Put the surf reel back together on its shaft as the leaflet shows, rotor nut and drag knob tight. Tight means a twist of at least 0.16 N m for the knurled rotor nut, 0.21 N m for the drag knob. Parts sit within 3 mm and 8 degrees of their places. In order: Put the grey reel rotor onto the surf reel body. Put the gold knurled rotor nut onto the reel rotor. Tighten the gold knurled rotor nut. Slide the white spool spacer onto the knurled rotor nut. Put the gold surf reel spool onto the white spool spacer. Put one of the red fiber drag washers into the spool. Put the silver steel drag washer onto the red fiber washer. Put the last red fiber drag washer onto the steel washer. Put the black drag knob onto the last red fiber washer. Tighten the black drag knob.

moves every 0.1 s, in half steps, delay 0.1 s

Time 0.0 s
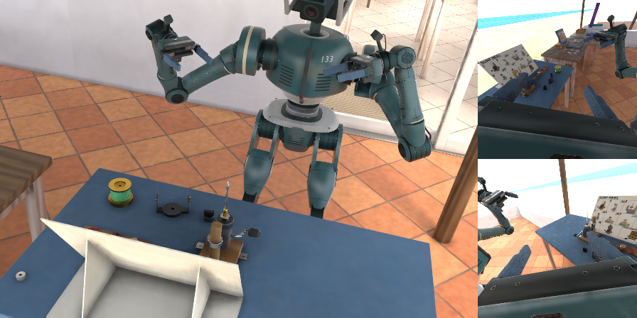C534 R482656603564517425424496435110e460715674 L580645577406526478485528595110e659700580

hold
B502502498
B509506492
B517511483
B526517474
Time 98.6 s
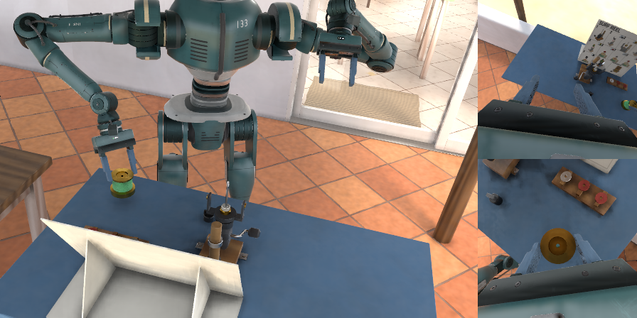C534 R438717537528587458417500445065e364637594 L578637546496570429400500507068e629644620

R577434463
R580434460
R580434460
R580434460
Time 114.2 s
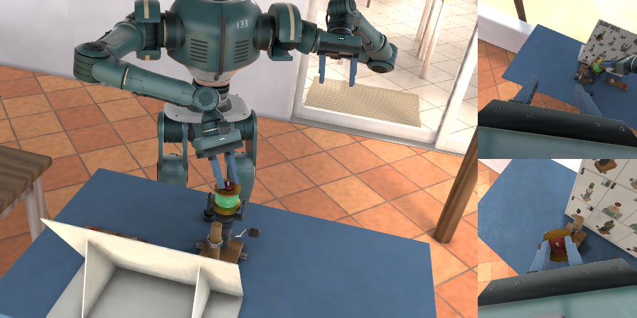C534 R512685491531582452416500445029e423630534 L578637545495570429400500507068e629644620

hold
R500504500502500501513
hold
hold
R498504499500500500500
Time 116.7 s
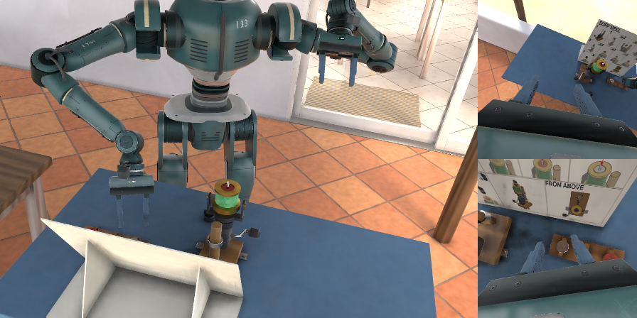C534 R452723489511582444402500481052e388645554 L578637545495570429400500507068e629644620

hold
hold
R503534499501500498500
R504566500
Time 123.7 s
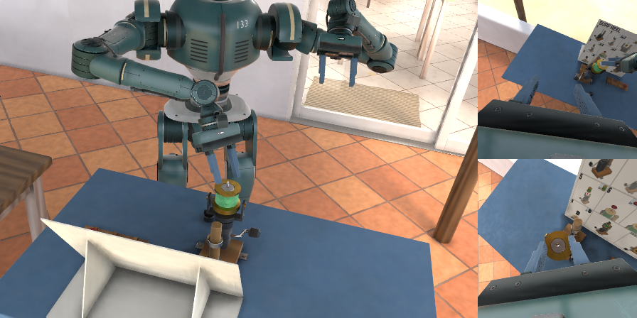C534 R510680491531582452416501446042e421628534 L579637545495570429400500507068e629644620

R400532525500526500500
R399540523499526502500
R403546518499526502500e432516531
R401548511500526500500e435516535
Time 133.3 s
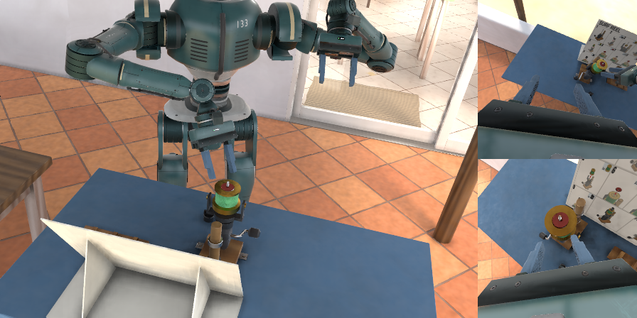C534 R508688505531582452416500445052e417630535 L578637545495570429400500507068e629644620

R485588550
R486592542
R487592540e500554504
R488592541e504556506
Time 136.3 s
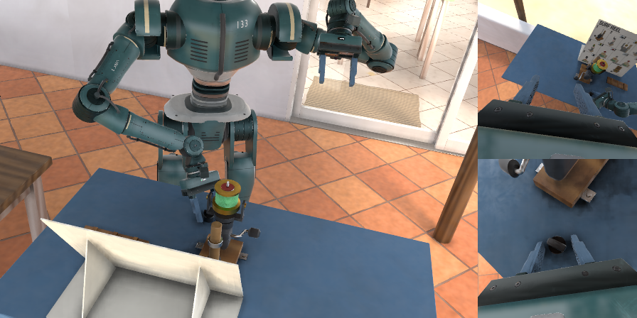C534 R502741523531582453417500444052e418662541 L578637545496570429400500507068e629644620

hold
R501496498
R501494498
hold
hold
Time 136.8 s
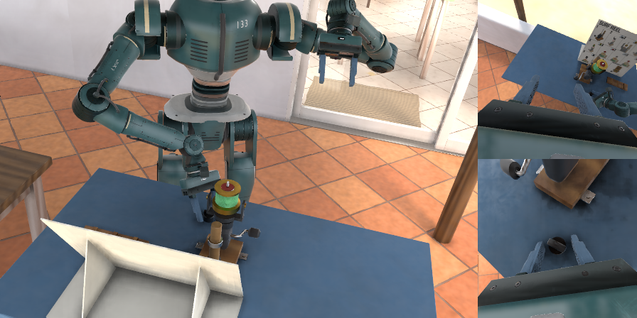C534 R502740523532582453417500444052e418662541 L578637545495570429400500507068e629644620

hold
R500500500498500499460
R500500500498500499460
R499500502500500500460
R500500500502500501461
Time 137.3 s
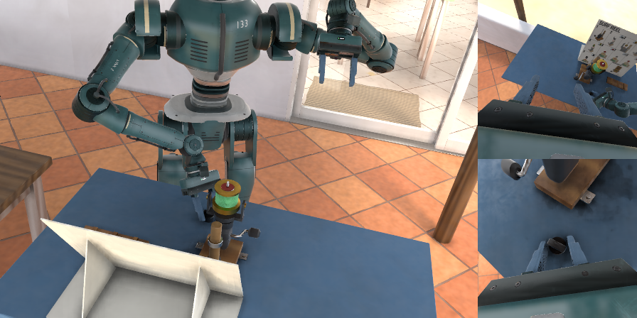C534 R502740523532582452417500444034e418662541 L578637545495570429400500507068e629644620

hold
hold
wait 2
R500476500
R500446500
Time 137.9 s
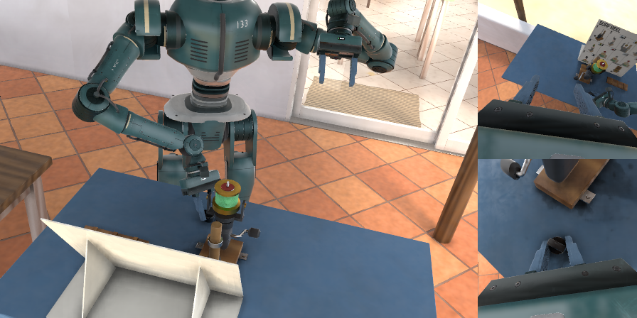C534 R502740523532582453417500444031e418662541 L578637545495570429400500507068e629644620

R500422494e490452487
R503410486e491442486
R506402479e494438487
R505402476e491438490
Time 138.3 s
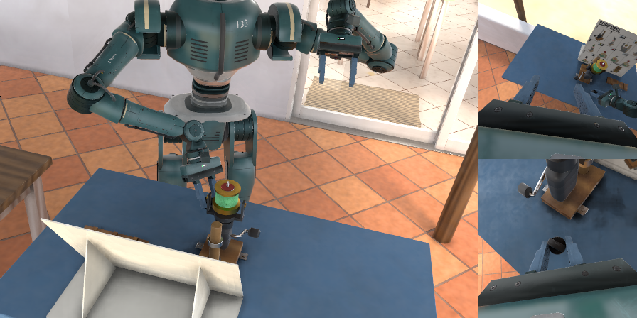C534 R502725522532582452417500444031e415653538 L578637545495570429400500507068e629644620

R506404474e492438493
R506406474e493438495
R507404472e493438497
R507404472
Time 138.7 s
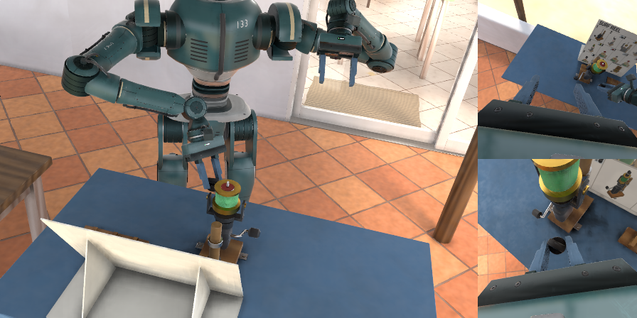C534 R503704517532582453417500444031e414639537 L578637545495570429400500507068e629644620

R507406466
R509410456
R514420443498502499500
R517436436e516466498
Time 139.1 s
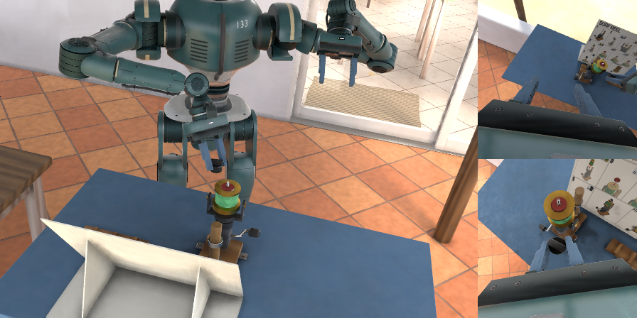C534 R505684509532582453417500444031e413628537 L578637545495570429400500507068e629644620

R514474448
R511504466
R505514483
hold
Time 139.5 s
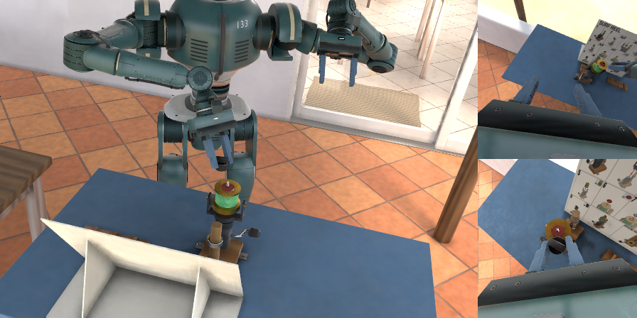C534 R508677499531582452416500445031e417625536 L578637545496570429400500507068e629644620

hold
hold
R514502480
R526504461
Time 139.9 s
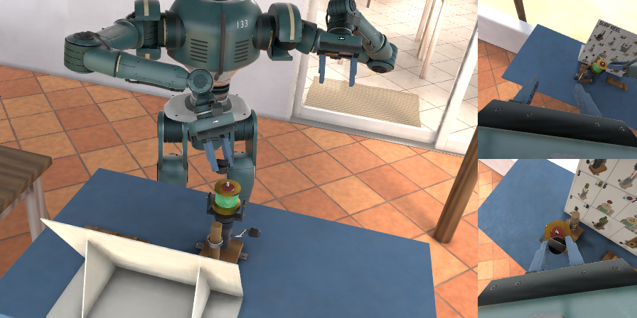C534 R508677498531582452416500445031e417625536 L578637545495570429400500507068e629644620

R525510465
R514514480
R506510491
hold
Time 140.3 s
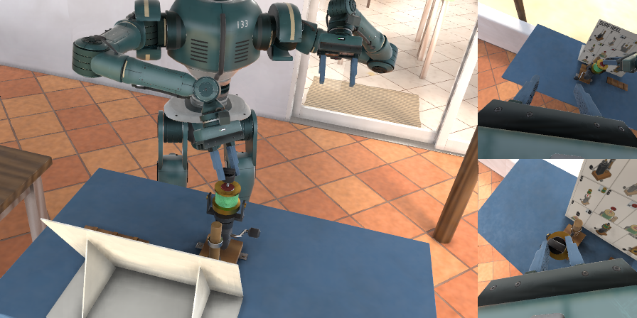C534 R512679491531582452416500445031e422627534 L579637545495570429400500507068e629644620

hold
hold
R498504499
R498508499
R500512500
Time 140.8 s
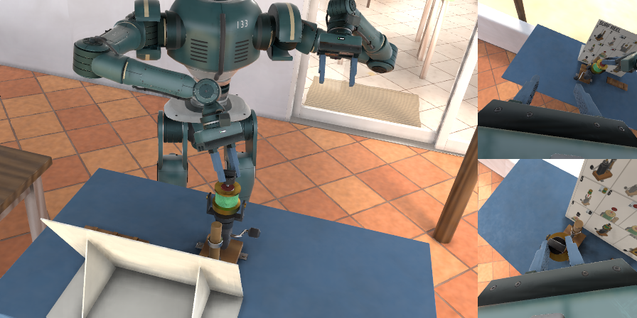C534 R512680491531582452416500445031e422628534 L578637545495570429400500507068e629644620

R500512500
R500512500
R498510499
R500510500
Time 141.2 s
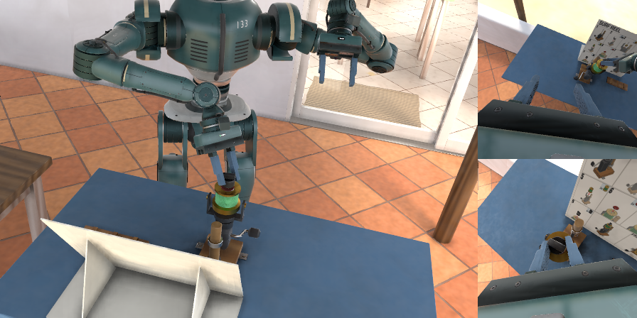C534 R512683491531582452416500445031e423629534 L578637545495570429400500507068e629644620

R500510500
hold
hold
R500506500502520501500
R500504500502544501500
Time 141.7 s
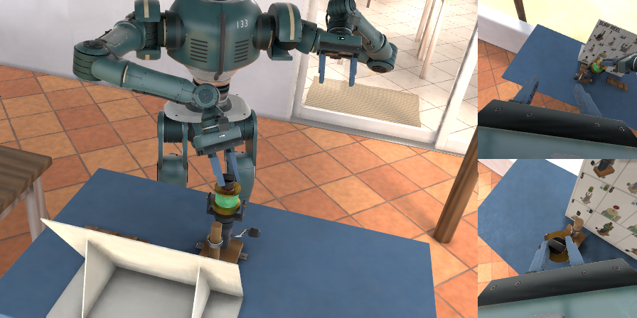C534 R512683491532581451416500445031e422629534 L578637546495570429400500507068e629644620

R498502499502566501500e562492490
R498502499502582501500
R496504499502590501500
R496504500502588501500
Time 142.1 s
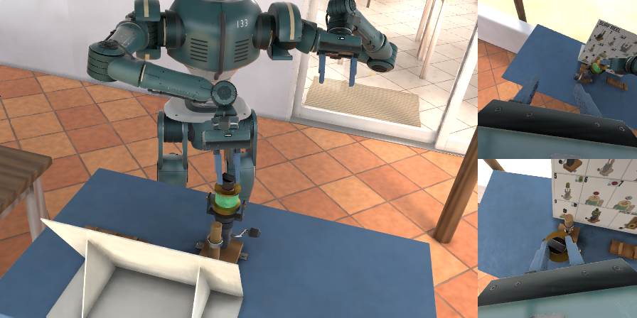C534 R512683491507582443401500487031e434628532 L578637545496570429400500507068e629644620

R497504501501574503500
R497504501501556503500e562498507
R499502502502530501500
R499502502502510501500
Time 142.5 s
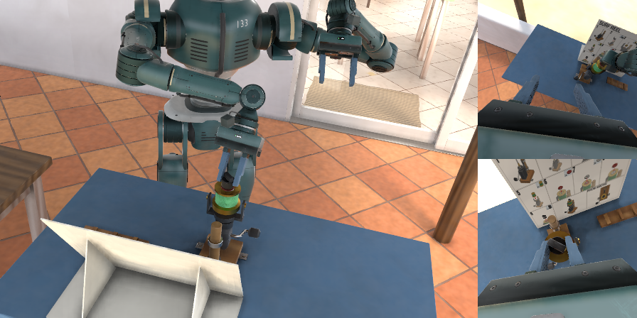C534 R511683491477582447409500541031e450629533 L578637546496570429400501507068e629644620

hold
hold
R500504500502500501511
hold
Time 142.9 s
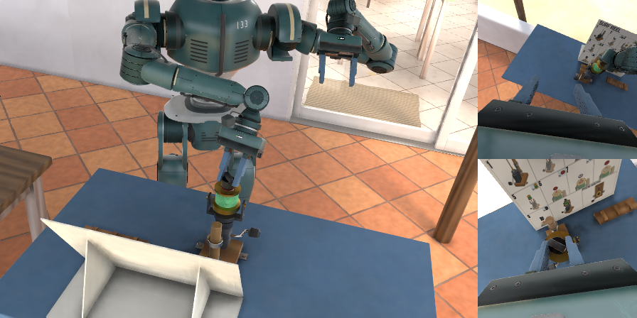C534 R511683491475582448411501545031e452629533 L578637545495570429400500507068e629644620

R500500500
hold
R502498501500496500500
R502500501507476498500
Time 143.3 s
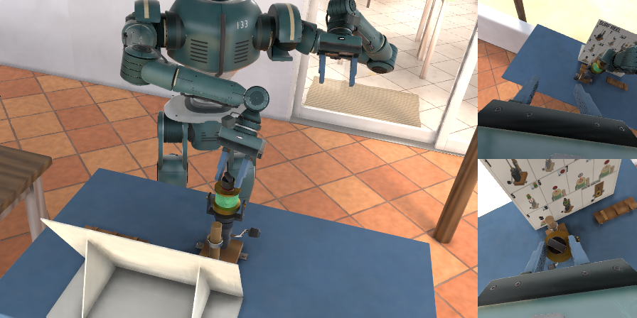C534 R511683491474582449411500545042e452629533 L578637545495570429400500507068e629644620

R503500499515452495500
R503500499524426494500
R504500501531408497500
R503502503533400502500
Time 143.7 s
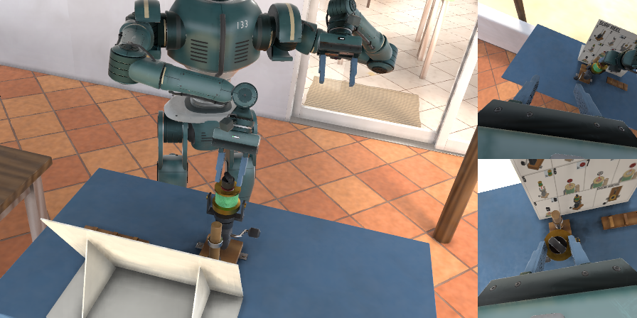C534 R512683491493588452401499513042e442629532 L578637545495570429400500507068e629644620

R503502503532400506500
R501502503527400513500
R501502503525398518500
R500502504521398523500
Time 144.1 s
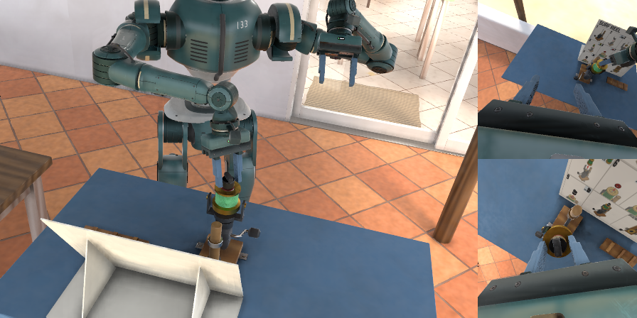C534 R512684491514597478418499442042e435631532 L578637545495570429400500507068e629644620

R499504504518396526500
R499502504510394523500
R499502502502396516500
R498500499499396508500
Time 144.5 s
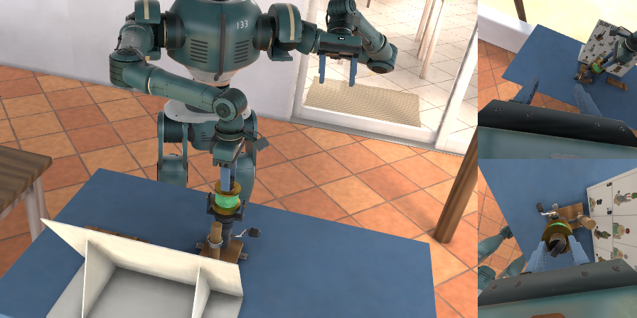C534 R512684492504600499482500402042e446631532 L579637545496570429400500507068e629644620

R498500499499396502500
R500500500500394500500
R500500500500396500500
R500500500500396500500
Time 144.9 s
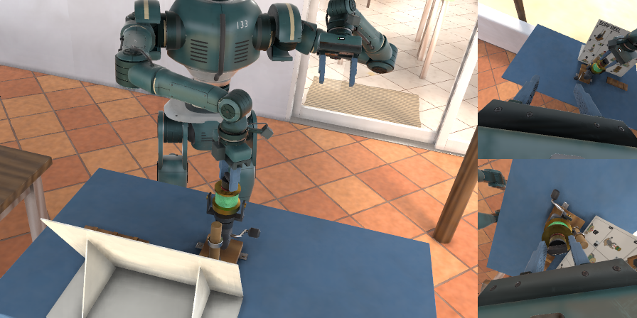C534 R512684492500600500556500417042e448631532 L578637545495570429400500507068e629644620

R500500500501394498500
R500500500501394498500
R500500500501396498500
R500502500500396500500
